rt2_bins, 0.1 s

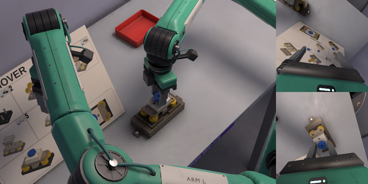R 473 -27 97, 0 1 -100, -77 64 1, 37. L 661 181 251, 0 0 -100, 0 100 0, 110. Camera 172 745 1073, 28 -59 -76, -91 -42 -1

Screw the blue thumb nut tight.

0 128 127 128 128 128 128 255 128 128 128 128 128 128 0
